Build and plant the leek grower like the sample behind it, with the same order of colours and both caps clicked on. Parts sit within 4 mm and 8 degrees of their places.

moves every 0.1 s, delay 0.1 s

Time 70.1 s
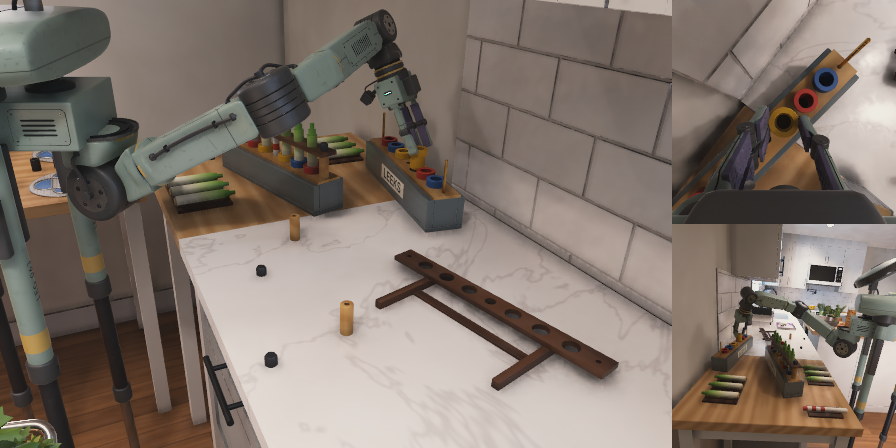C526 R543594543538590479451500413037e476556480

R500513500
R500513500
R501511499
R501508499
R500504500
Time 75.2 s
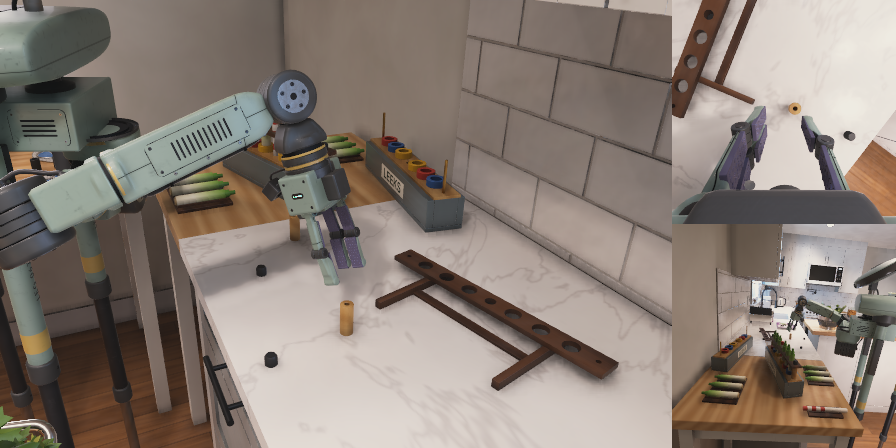C526 R502602427530594483451500413045e405576406

hold
R500500500
hold
R501502500
R503510499
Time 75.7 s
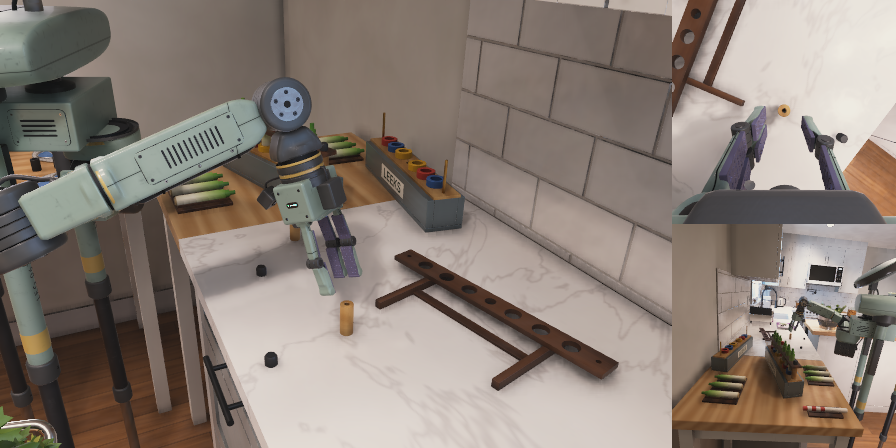C526 R501603424530594483451500413045e403577406

R505518497500500500487
R506521496
R506520496500500500481
R505516497
R503511498
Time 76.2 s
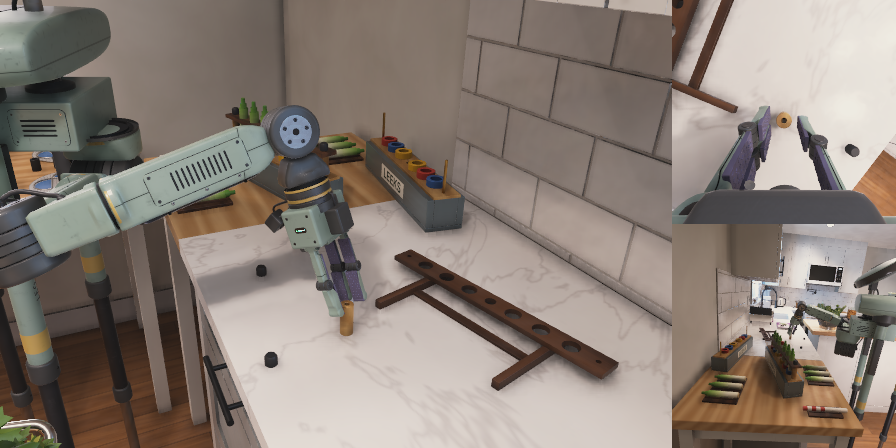C526 R504613422530594483451500413030e404581405

R502505499
hold
R500500500
R500500500500500500488
hold
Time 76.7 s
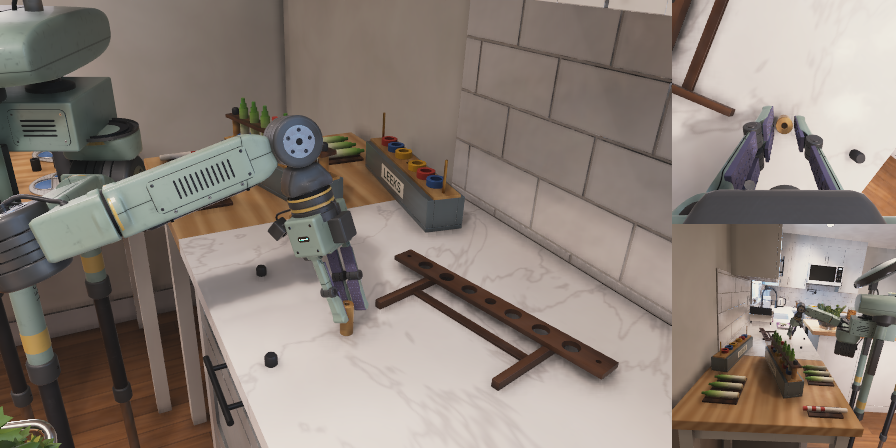C526 R505615422530594483451500413026e404583405

R500501500
hold
hold
R500501500500500500493
R500501500500500500504
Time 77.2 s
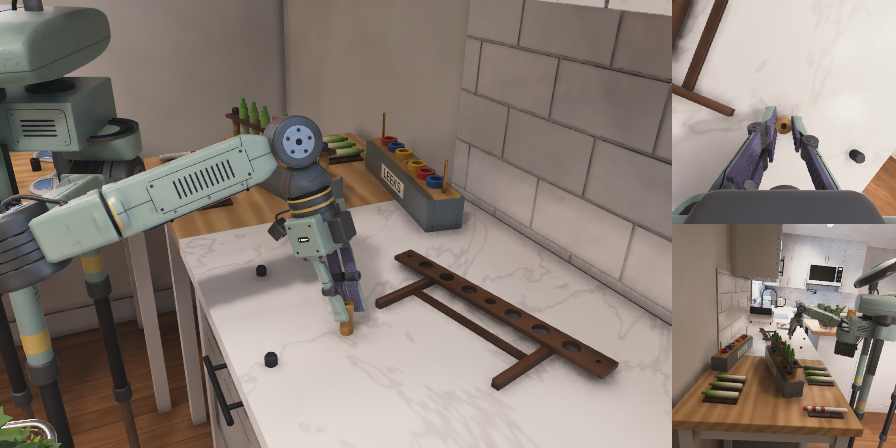C526 R505615422530594483451500413019e404583405

hold
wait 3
R500492500
R502483503
R507474512
R512471522500501500500
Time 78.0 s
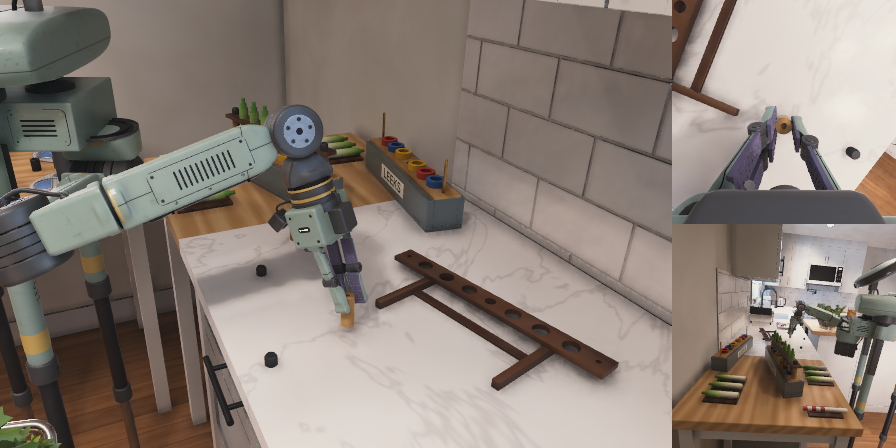C526 R505610423530594483451500413018e405581405

R518471534
R522475541499501499500
R525478545
R526480546500502499500
R526482546500502499500
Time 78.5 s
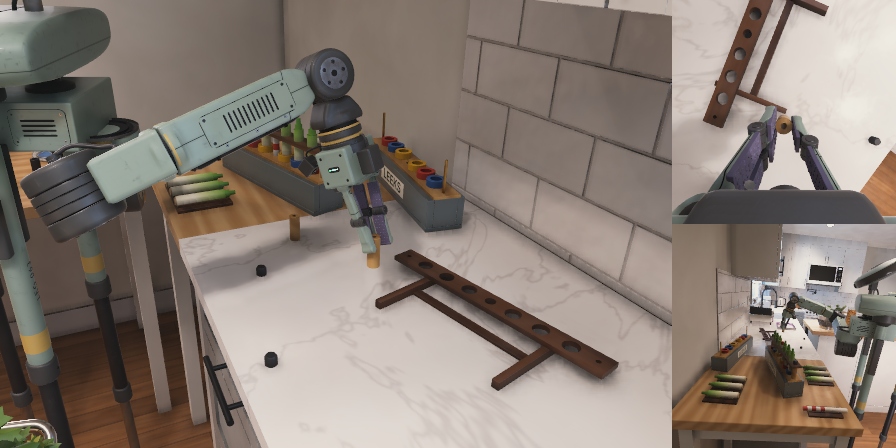C526 R516596443530594481449499414018e421569411

R526484547
R526485547500501499500
R526485547
R526485547500501499500
R526485548500502499500
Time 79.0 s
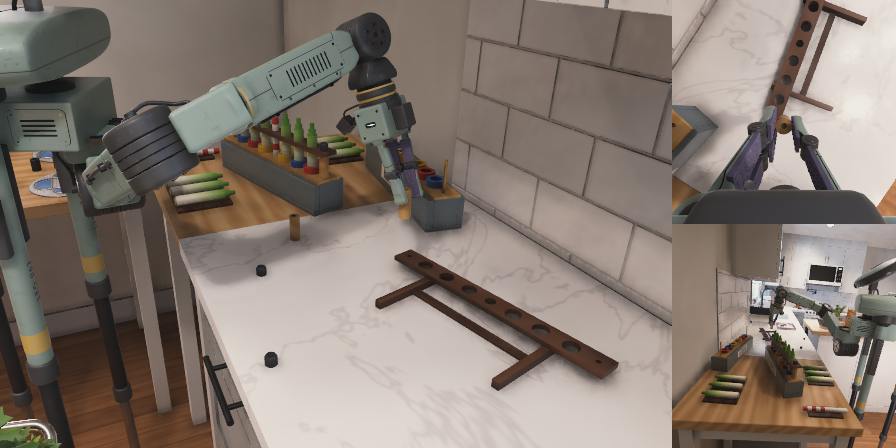C526 R530588468530593480447499415018e442559426

R526486546
R527485547500501500500
R526486547
R526487547501501500500
R524488542
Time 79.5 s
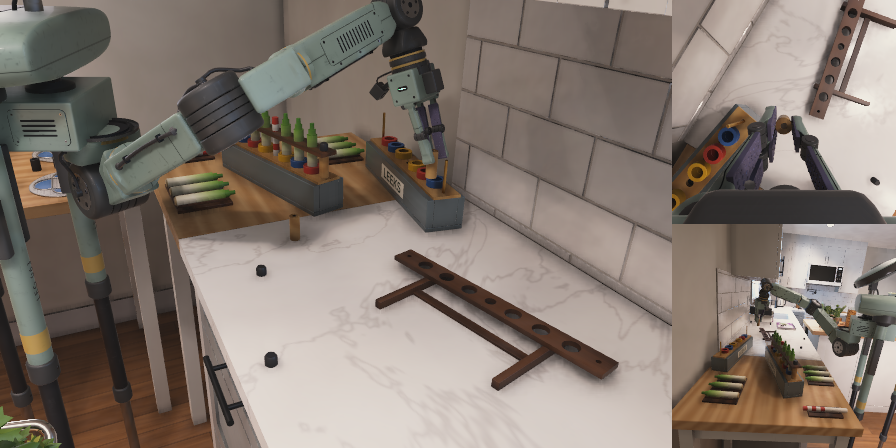C526 R544580494529594480445499417018e460552448

R521490535
R517492528500501500500
R513495519
R507498510
hold
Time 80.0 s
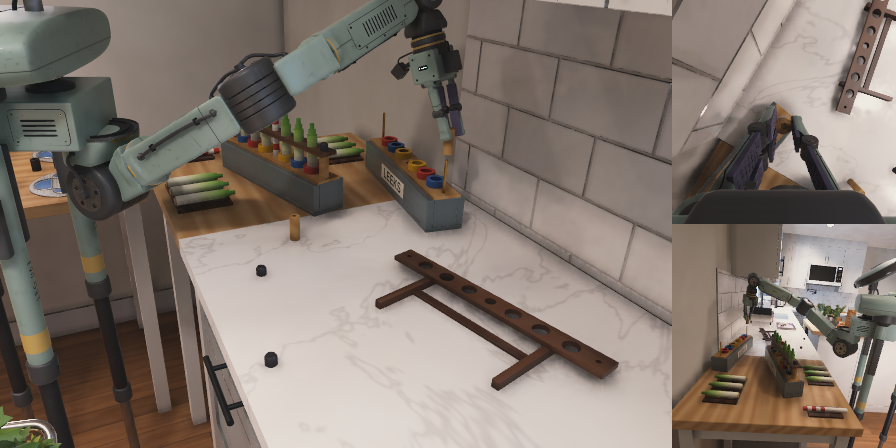C526 R554575510527594480443499418018e470551470

hold
hold
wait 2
R501500500
R501501500
hold
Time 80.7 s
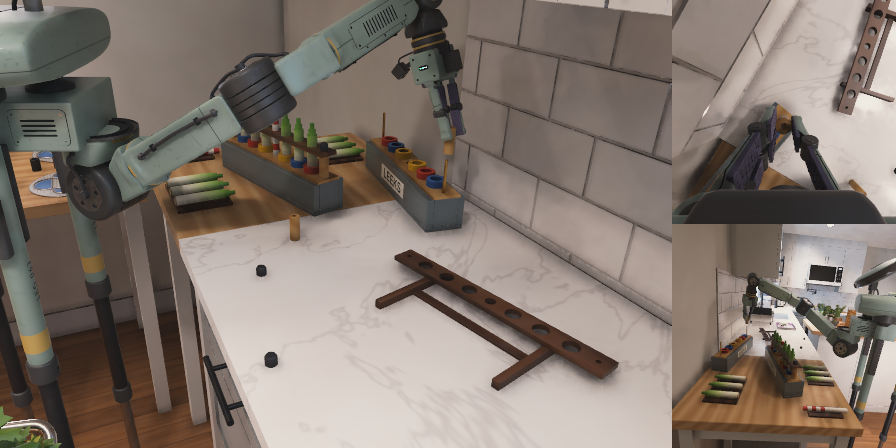C526 R554575510528594480443499418018e471551470

hold
hold
R499503500
R498506500501500499500
R498506500
R499505500
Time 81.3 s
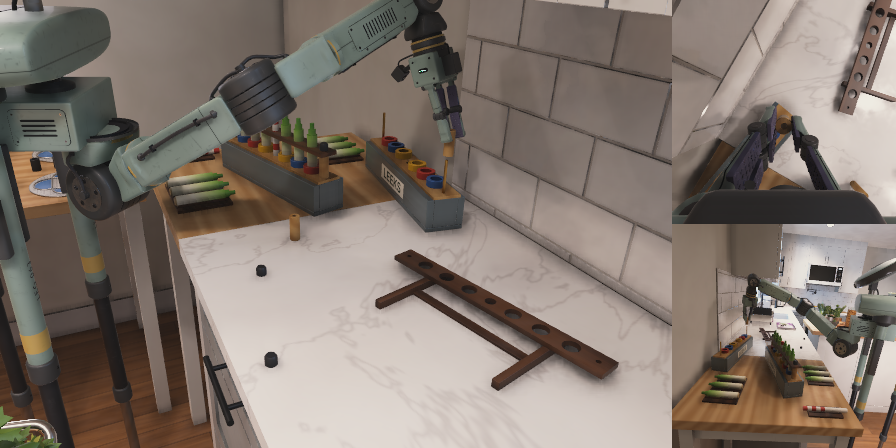C526 R554577510529594480443500418018e470552469

R500504501
R500504500
R500504500
R500504500
hold
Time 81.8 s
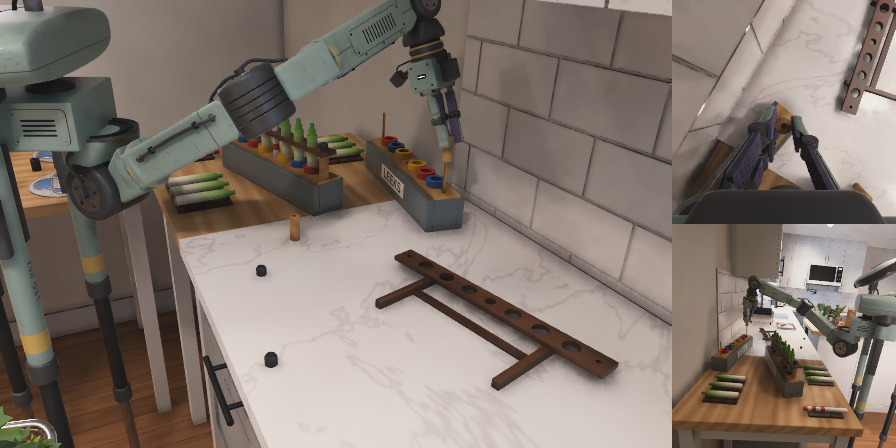C526 R553579510529594481443501418018e470553467

hold
hold
R501508500
R501517500
R501526499
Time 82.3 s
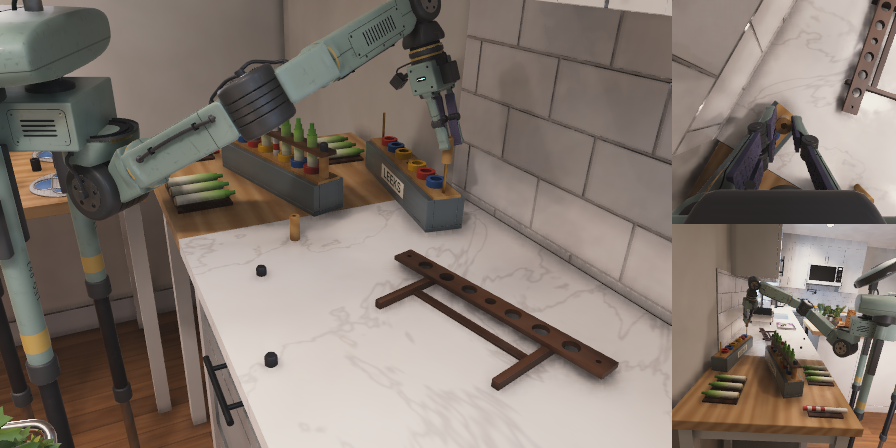C526 R553581510529594481443501418018e471553467

R500529500
R500526500
R500521500e504512494
R500513500
R501506500
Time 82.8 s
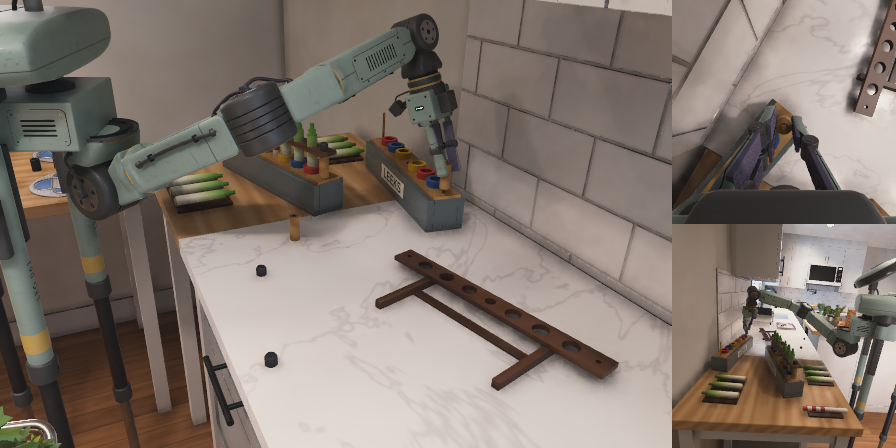C526 R553594510529594481443500418019e472559462

hold
hold
R500500500500500500510
hold
hold
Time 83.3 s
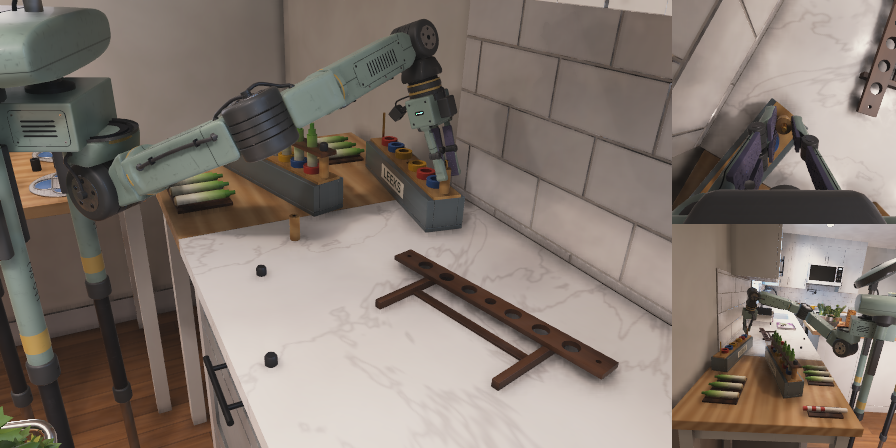C526 R554596510528594481443500418020e472560462

hold
hold
hold
R500488500
R497476500
R487466500500501500500
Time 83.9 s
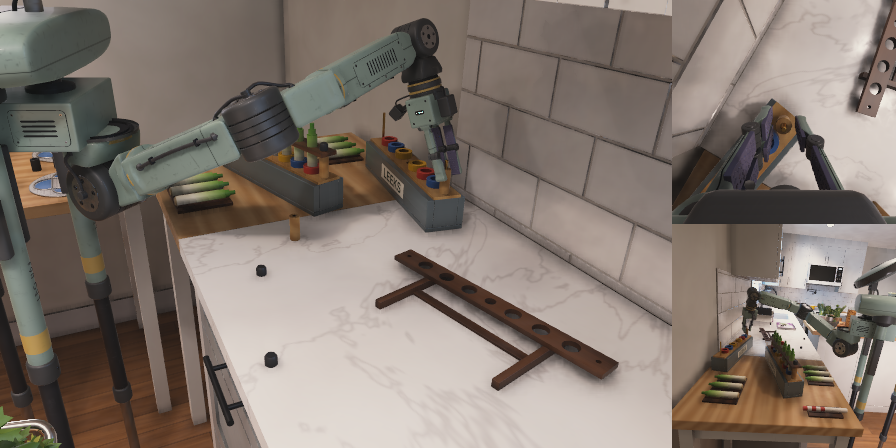C526 R554594510528594481443500418029e472559462

R475465498500502500517
R461477495500503500500
R451495493499504500500
R447508492499504501500
R446514492500504501500
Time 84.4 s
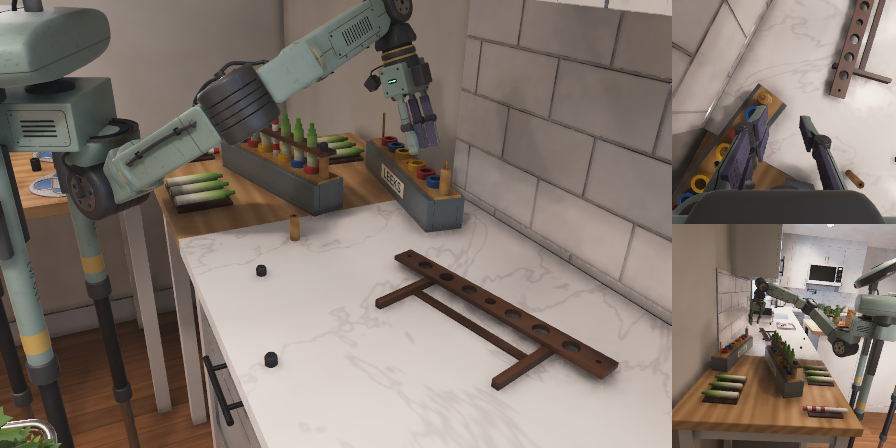C526 R538581508529594479440501420045e464551456

R446518491500504501500
R448520491500504501500
R447522492500505502500
R448521492501505502500
R449522492501504502500
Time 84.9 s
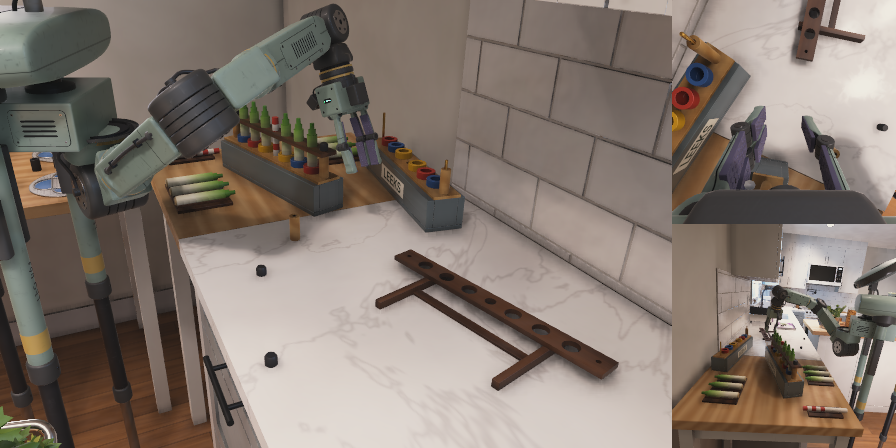C526 R509590504527593477434500425046e452551440

R450522491500504501500
R455520492500503501500
R460518493
R470515495
R478512496
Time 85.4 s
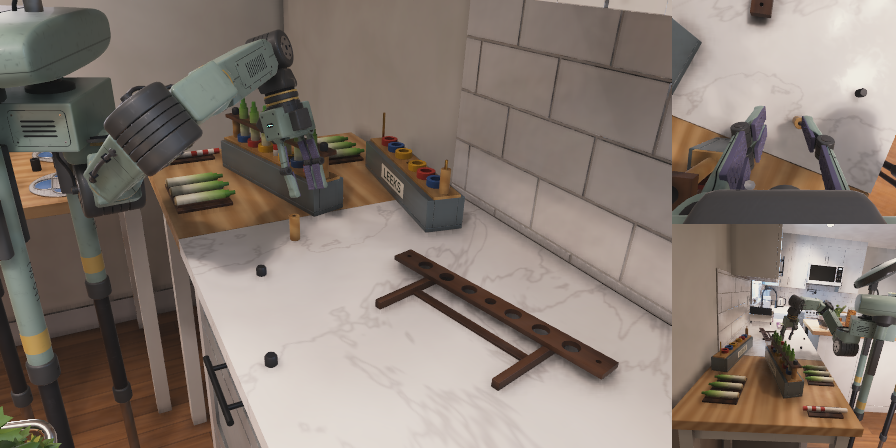C526 R484601500526594476431501428046e441553429

R488506498
R496502499
hold
R500500500
hold
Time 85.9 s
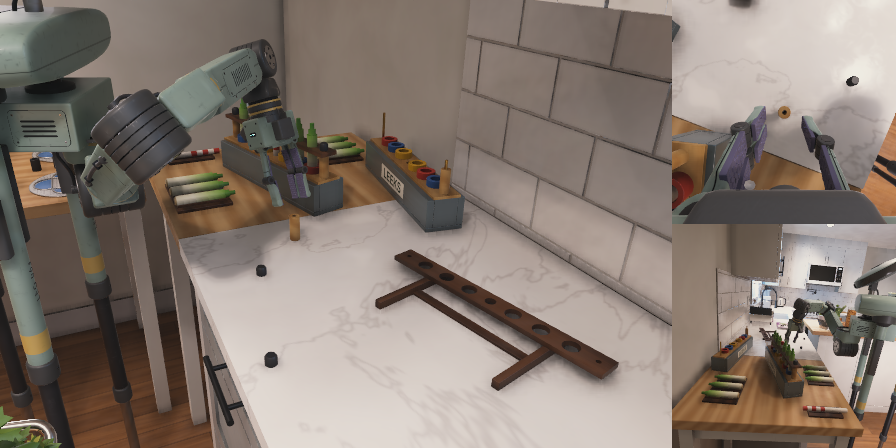C526 R478604499525594476430500428046e439555426

hold
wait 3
R502509499
R503518497500500500486
R504521495
R504520495500500500482
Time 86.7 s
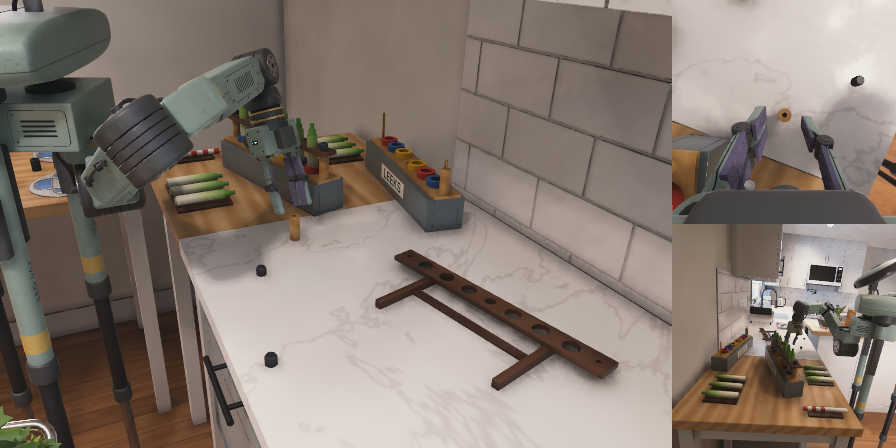C526 R479609498525594476430500428042e439556426

R503516496
R503511497
hold
R500502500
hold
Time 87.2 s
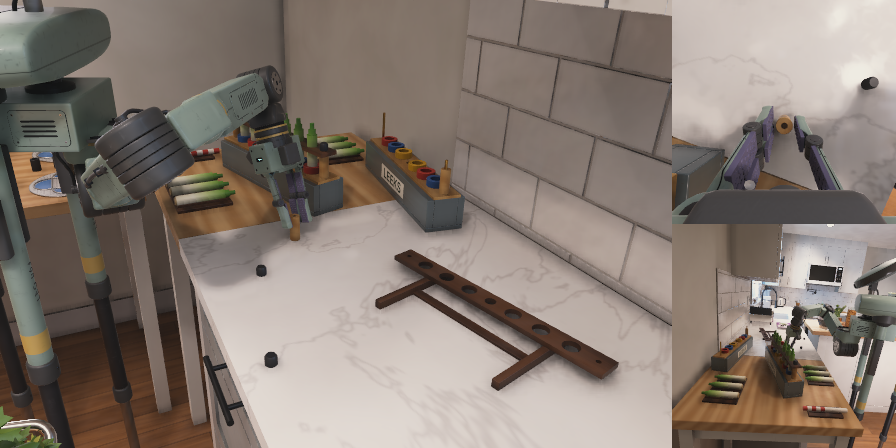C526 R481615496525594476430500428026e440559424

R500500500500500500488
hold
hold
hold
R500501500500500500492
hold
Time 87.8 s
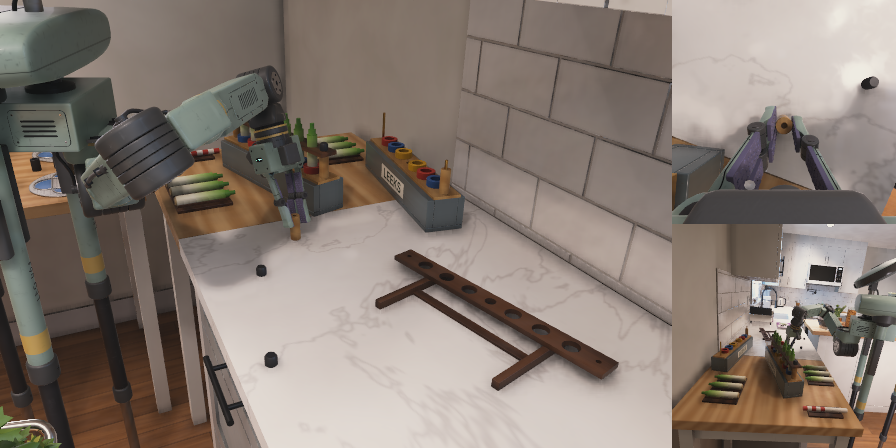C526 R481615496525594476430500428019e440559424

hold
R500500500500500500504
hold
hold
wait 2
R500492500
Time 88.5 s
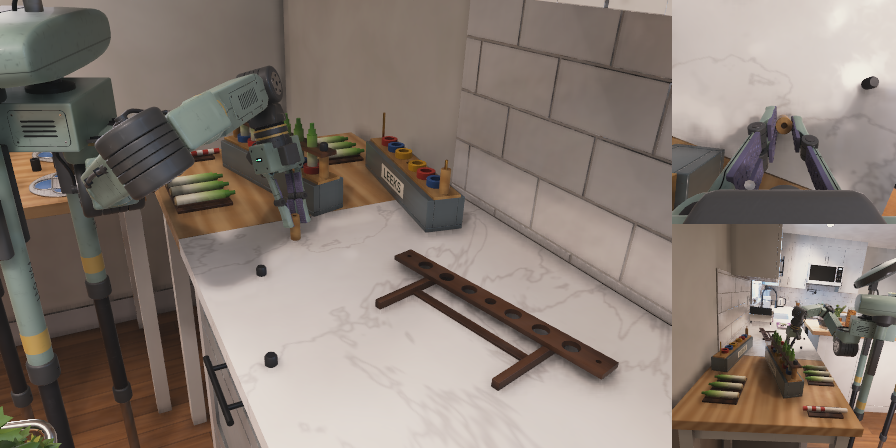C526 R481615496525594476430500428018e440559424

R502483501500499500500
R506472503500495500500
R511463507499492500500
R516457513499489499500
R520456519499488499500
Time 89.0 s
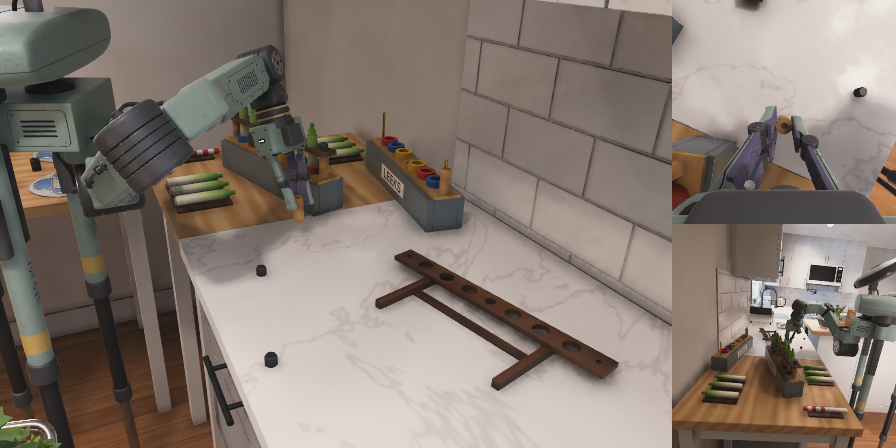C526 R483604498526594477435500424018e440557426

R523458524499487499500
R524462529499487498500
R525467534499488498500
R526470539500487498500
R525477542500487499500
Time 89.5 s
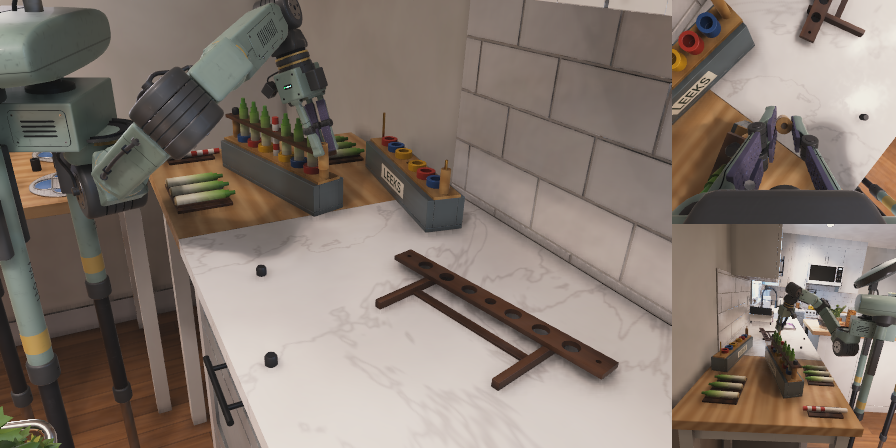C526 R495582511532593483454499411018e449549439

R525482545500487499500e530499538
R524487549500487498500e534507541
R523493549501488499500e528506540
R522496549500488499500e521502540
R521497551500487499500
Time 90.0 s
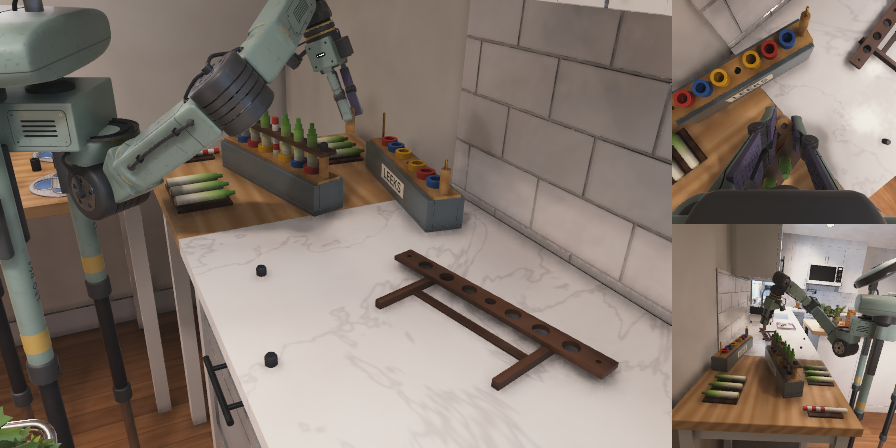C526 R508573536536593491476499403018e464548460

R520500552501487499500
R520502552501487500500
R519503552501487500500
R519504552501487500500
R518505553500487500500
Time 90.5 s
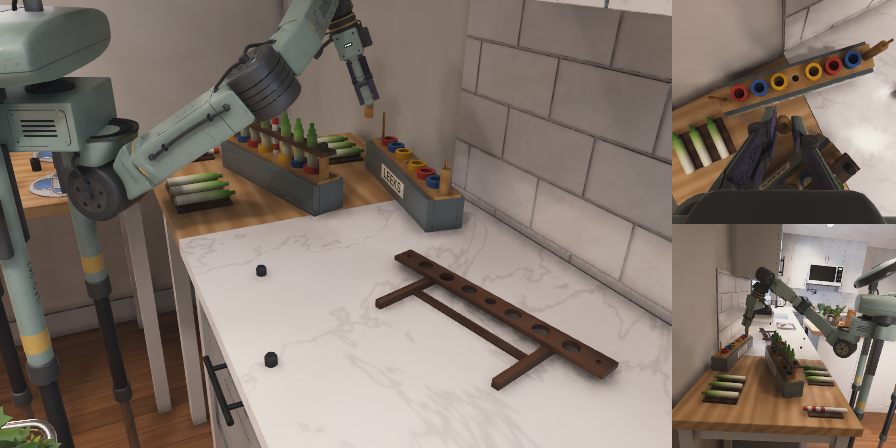C526 R519572563536593499500499400018e472549484

R518505552500487500500
R516505547501488500500
R513505540501490500500
R510504532500492500500
R508504523500494500500
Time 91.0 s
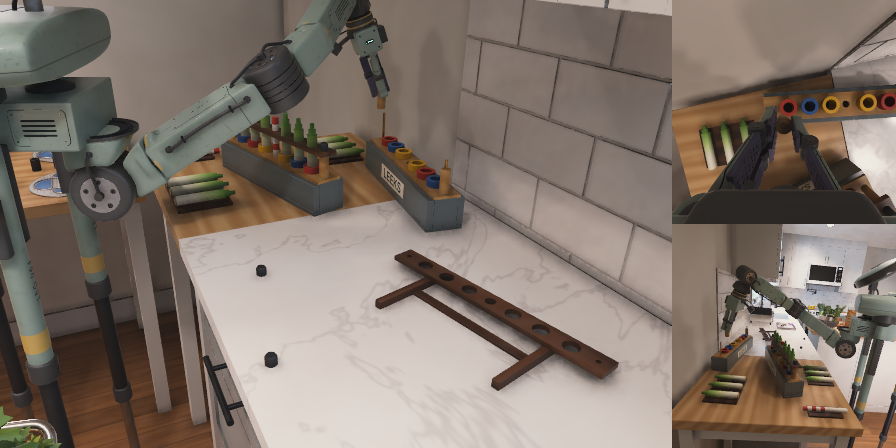C526 R527574589533594507522500402018e474553509

R505503512
hold
hold
R500500500
hold
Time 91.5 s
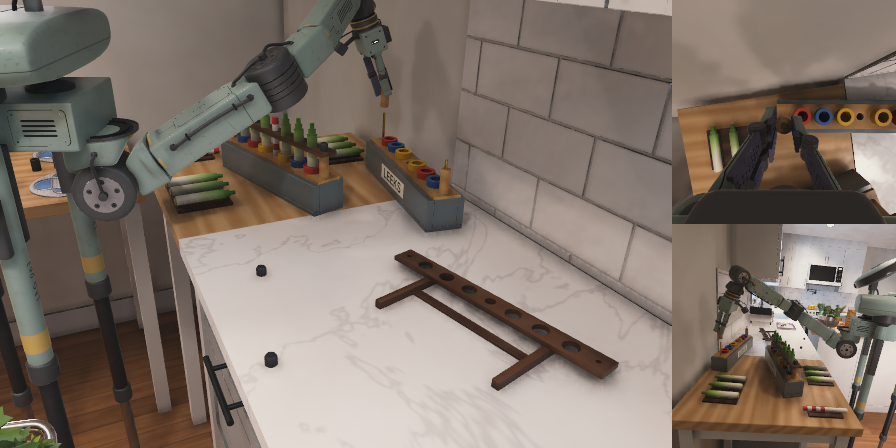C526 R529575595533594509527500404018e473555515

R500501500498500500500
R501501500496500500500
R501503500
R500506501
R500507500
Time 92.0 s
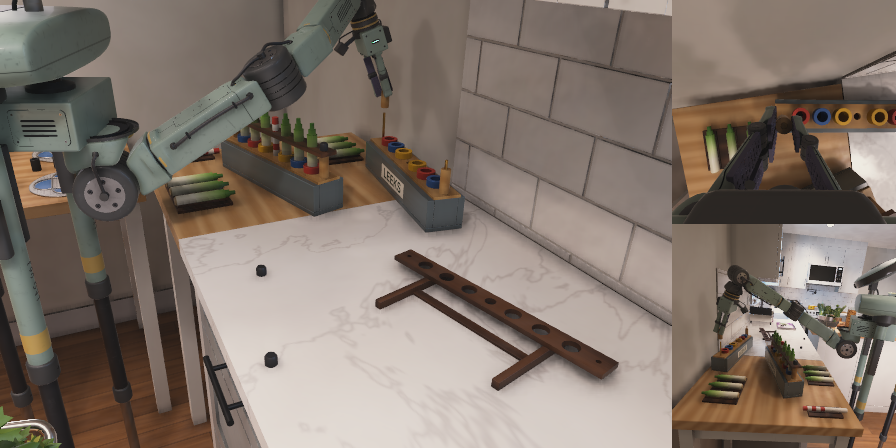C526 R529576595533594506527496404018e472555518

R500506500
R500505500
R500505500
R500505500
R500504499
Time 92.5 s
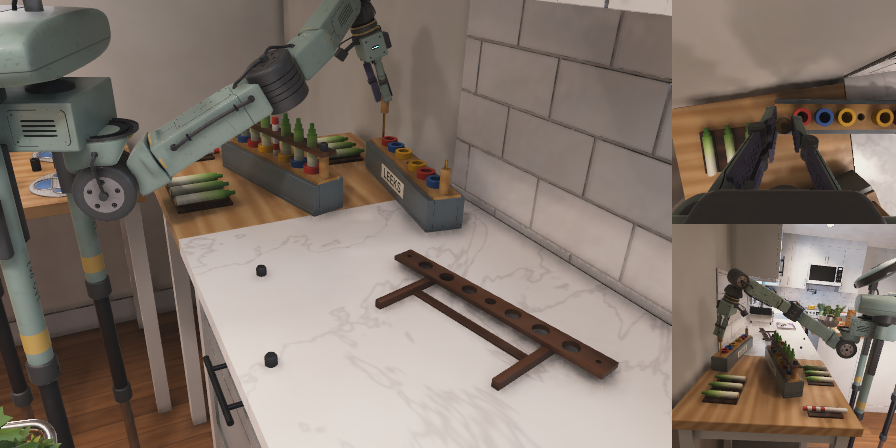C526 R529579595533594506527496404018e473556516

R500503500
R500501500
hold
hold
R500508500
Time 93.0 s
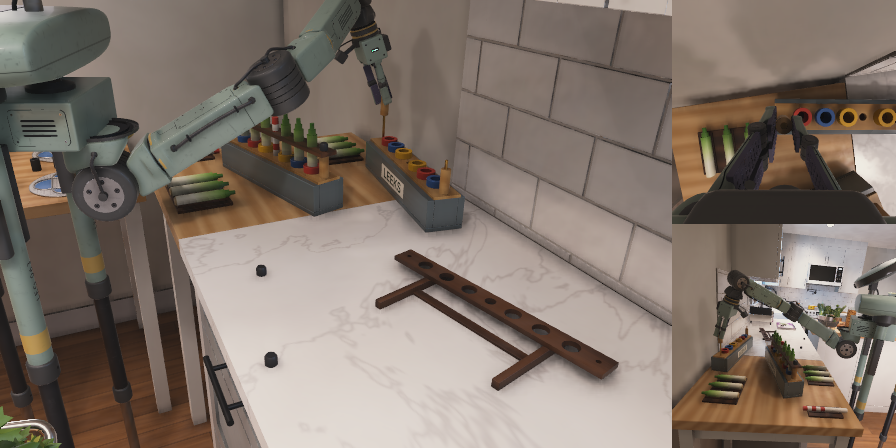C526 R529580595533594506527496404018e474556516

R500517500
R500525500
R500528500
R500526500
R500520501
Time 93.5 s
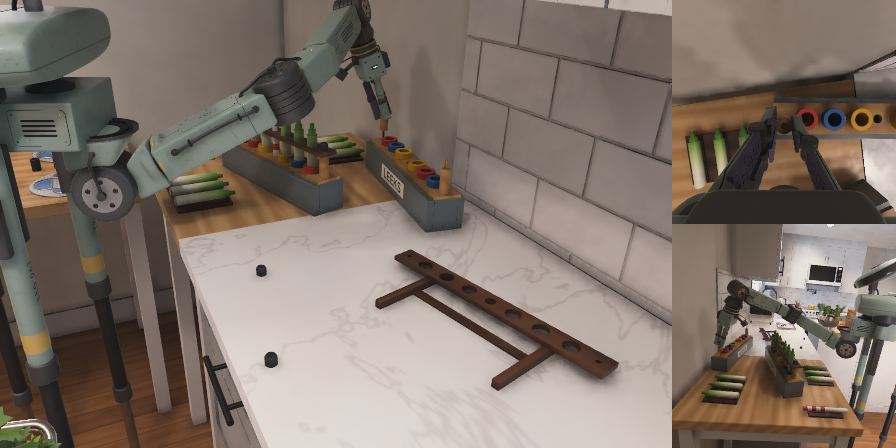C526 R529591595533594506527496404018e477560512

R500513500
R500506500
R500502500
hold
hold
R500500500500500500511
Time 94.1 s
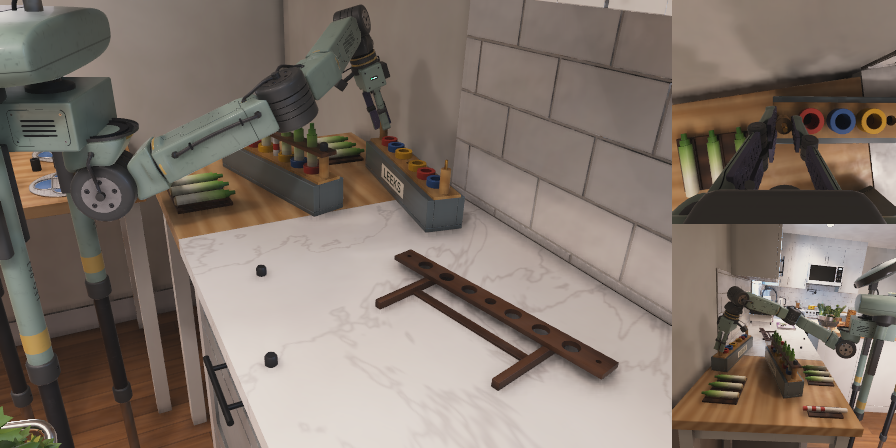C526 R529596595533594506527497404018e478563510

hold
hold
R500499500
hold
hold
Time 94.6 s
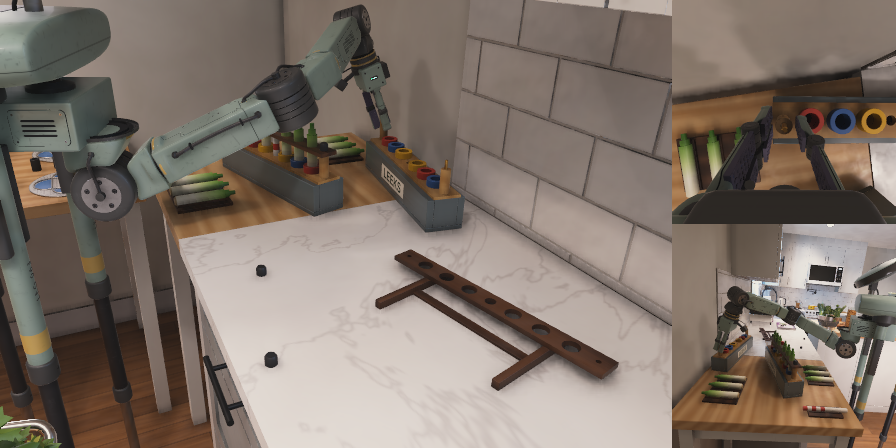C526 R529596595533594506527497404030e478563510

hold
R500489500
R499476499
R499464492
R501460482500500500533
R503466466500503500500
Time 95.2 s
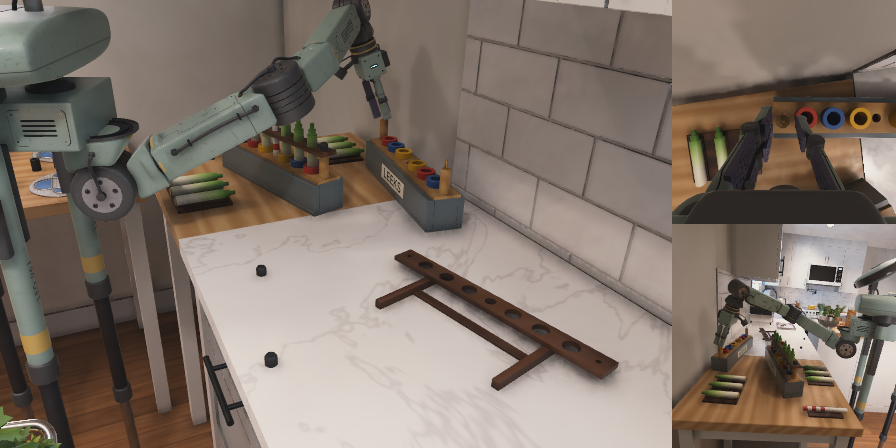C526 R529587594533594506527496404030e476559512

R504478454500505500500
R505489448500508500500
R505495448500510499500
R505498447500511499500e499499456
R505500446500511500500
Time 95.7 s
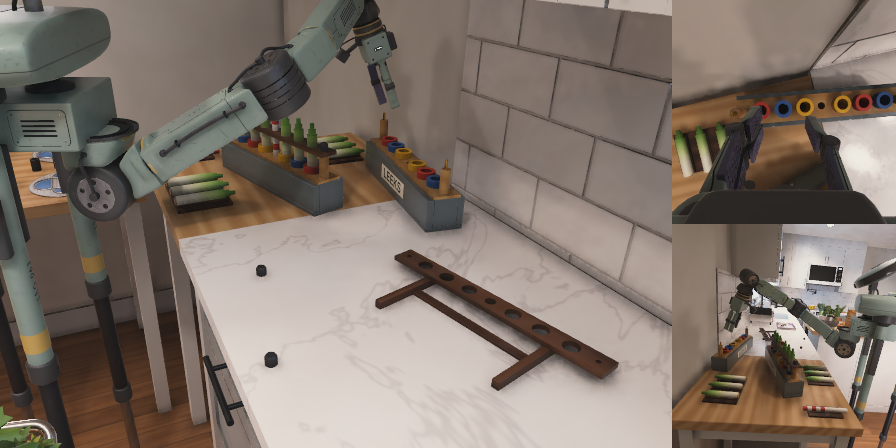C526 R531576571535594503516497401059e475552493

R506502446500511500500
R506504447500511500500
R506504447500512500500
R506506447500512500500
R507507448500511501500
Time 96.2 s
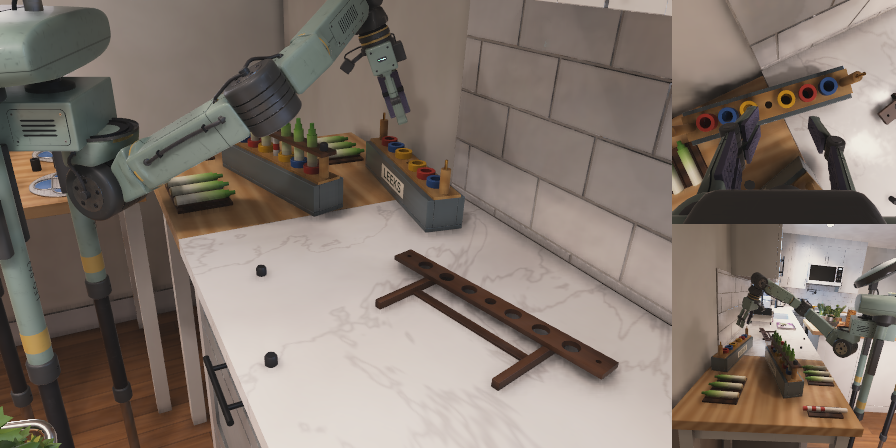C526 R534577542536593496495498400062e472553470

R507507447500511501500
R507508447500511501500
R508509447500512501500
R508510449500512502500
R508510450500511502500
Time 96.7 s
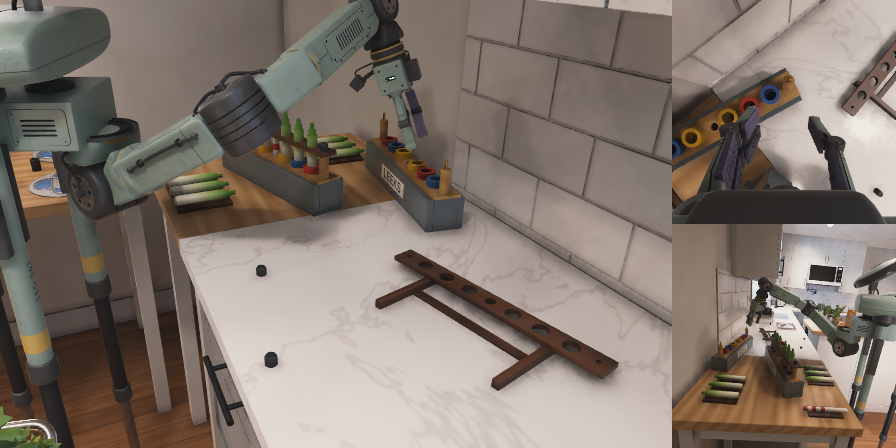C526 R538581513533594490474498403062e465555453

R509511448501512502500
R509512448501512502500e492511480
R510513449501512502500
R510513450501511502500
R511513450501511502500
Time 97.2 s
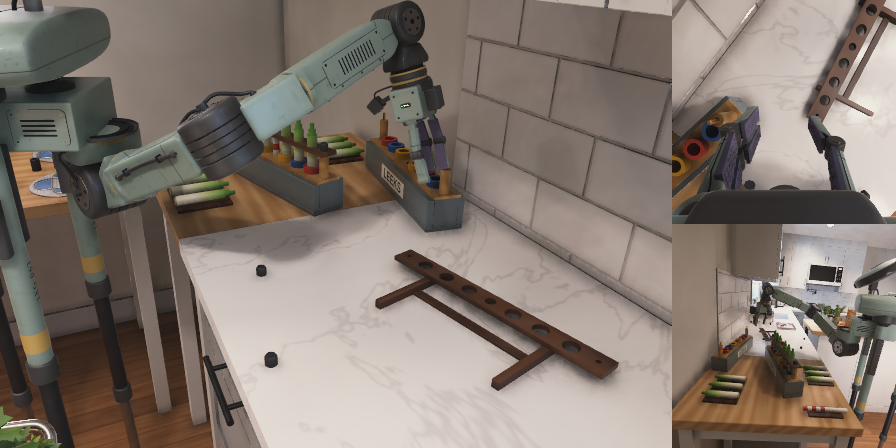C526 R543587485527595485454499411062e460560442

R512515449502512503500
R513516451502512503500
R513517452502512503500
R514517453502512502500
R516518454503512502500
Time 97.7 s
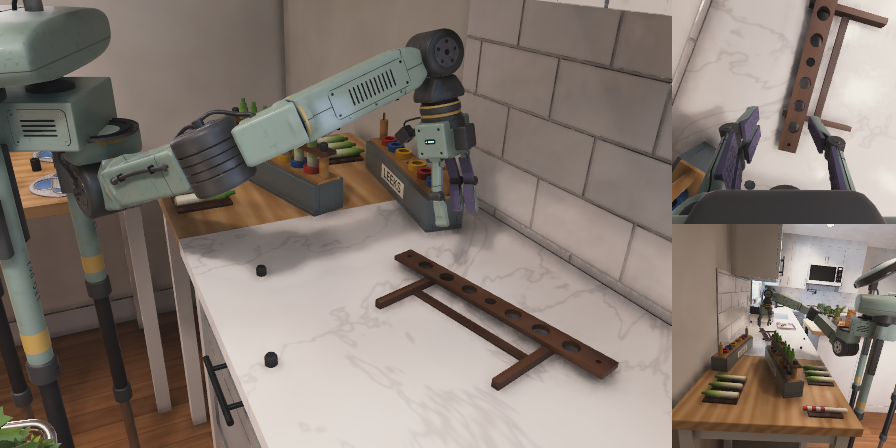C526 R550596459518597484436499423062e459565437

R517518460503511502500
R516517468502509502500
R515515476501507501500
R513511484500505500500
R508505493500503500500
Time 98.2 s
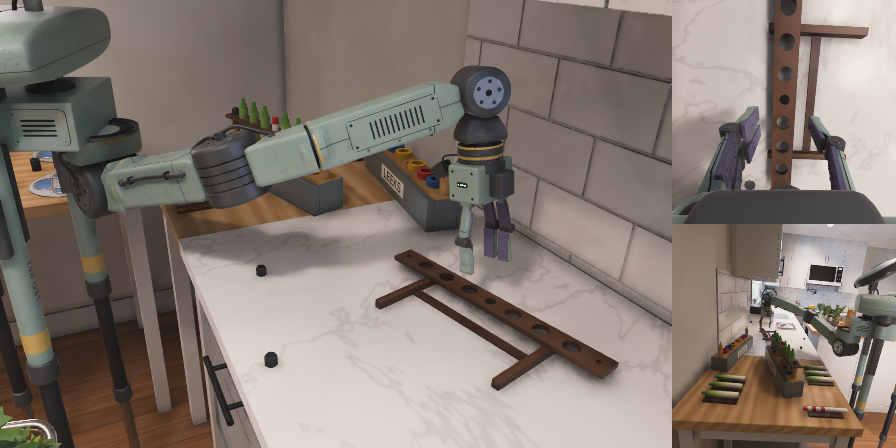C526 R558605439511599486423500437062e465571441

hold
hold
R501510499
R502521497500500499489
R502525497500500499500
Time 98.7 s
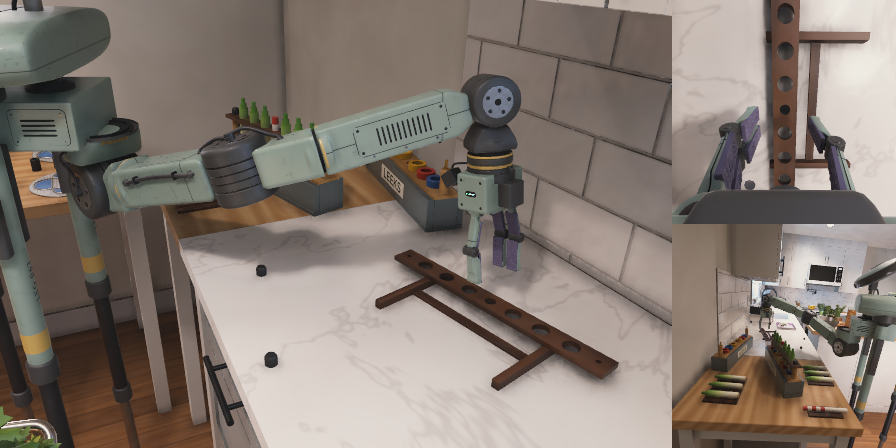C526 R560608437510599486421500439062e467572443

R502521497500500499484
R502516498
R502512498
R501507499
hold
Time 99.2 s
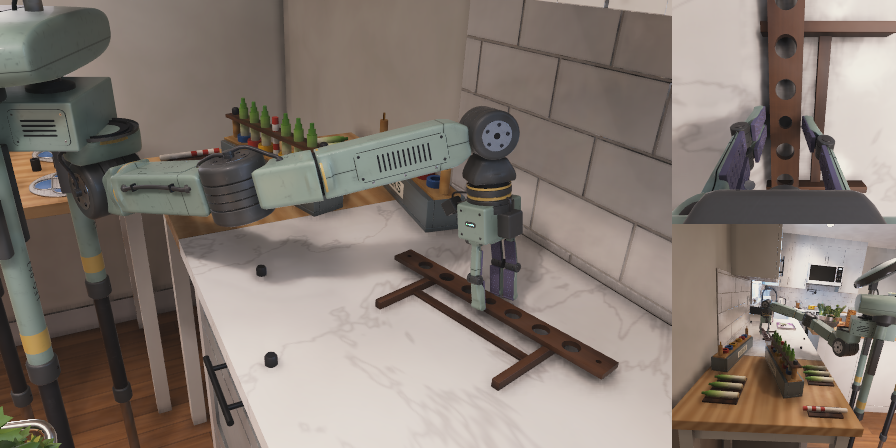C526 R561618435511598486421500439046e466577439

hold
R499500500500500500484
hold
R500500500
hold
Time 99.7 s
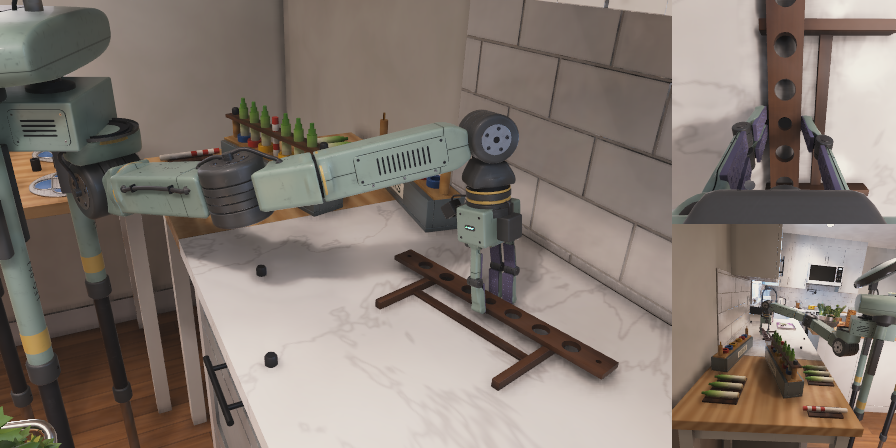C526 R561619435511598486421500439041e466578439

hold
hold
hold
hold
R500492500
